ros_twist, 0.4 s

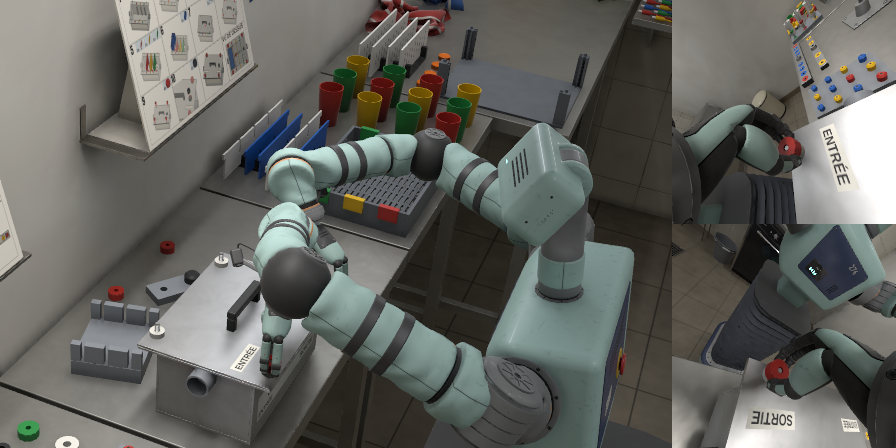R 435 -115 162, 0 -1 -100, -91 41 -1, 21, tips 12 22 104, 20 56 105, 5 55 105. L 436 116 162, 0 0 -100, 39 -92 0, 22, tips 12 -22 104, 20 -55 105, 5 -57 105. Base. Camera -36 1379 1256, 25 -81 -53, -93 -36 11

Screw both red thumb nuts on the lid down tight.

right_twist: {linear: {x: 0.000, y: -0.002, z: -0.001}, angular: {x: -0.01, y: 0.01, z: -2.07}}
right_gripper: {position: 0.006}
right_thumb: {thumb_x: -0.005, thumb_y: -0.021, thumb_z: 0.007}
right_index: {index_x: 0.002, index_y: 0.011, index_z: 0.003}
right_middle: {middle_x: 0.000, middle_y: 0.008, middle_z: 0.001}
left_twist: {linear: {x: 0.000, y: -0.005, z: -0.001}, angular: {x: 0.00, y: 0.00, z: -2.03}}
left_gripper: {position: 0.007}
left_thumb: {thumb_x: -0.002, thumb_y: 0.023, thumb_z: 0.008}
left_index: {index_x: 0.003, index_y: -0.014, index_z: 0.004}
left_middle: {middle_x: 0.000, middle_y: -0.011, middle_z: 0.004}
cmd_vel: {linear: {x: 0.000, y: 0.000}, angular: {z: 0.000}}
